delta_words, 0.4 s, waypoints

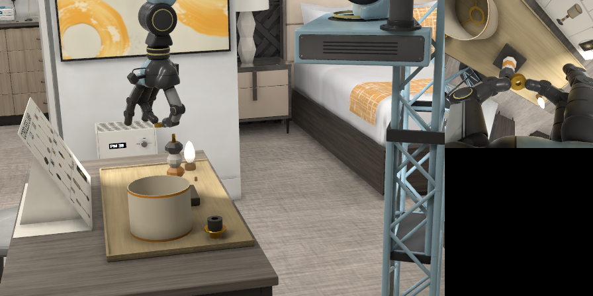R -179 457 1804, -4 100 3, -72 -5 69, 24, tips 0 -26 158, 30 95 176, 0 21 160, -30 95 177. Camera 683, -1 28 96, 100 3 0

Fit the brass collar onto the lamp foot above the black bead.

R right 21 up 9 away 13 ccw 13 tipright 1 close 15t500506497i500500500m500489495r500500500
